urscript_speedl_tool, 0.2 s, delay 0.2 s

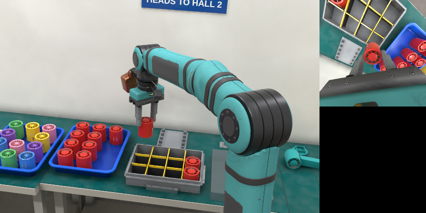R -19 654 1199, -1 100 0, -80 0 -60, 49. Camera 806, 2 45 89, 100 -4 0

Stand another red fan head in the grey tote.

speedl(in_tool([0.209, -0.169, 0.030, 0.00, 0.00, 0.00]), a=5)
rq_move(155)
